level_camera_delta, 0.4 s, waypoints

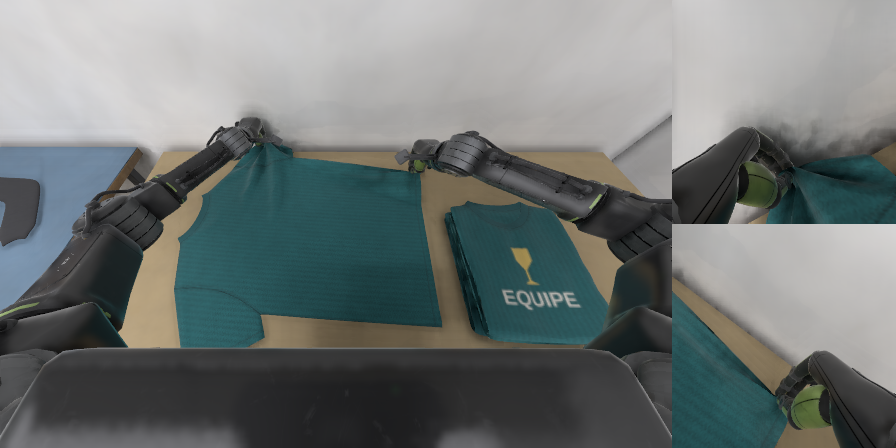R 220 456 468, 1 98 18, 0 -18 98, 0, tips 15 50 120, 19 59 126, 3 57 126, -12 51 122, -28 53 109. L -253 496 648, -4 90 43, 6 43 -90, 0, tips 16 -46 121, 22 -59 125, 4 -58 125, -12 -53 122, -27 -55 110. Base. Head 0 57. Camera 547, 0 84 54, 100 0 0

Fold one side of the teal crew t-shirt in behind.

R500500500t506526484i500477489m502488494r500500500l500500500 L500486500500500500500t502481490i499516494m500508496r500500500l500500500 B500500500 E500500
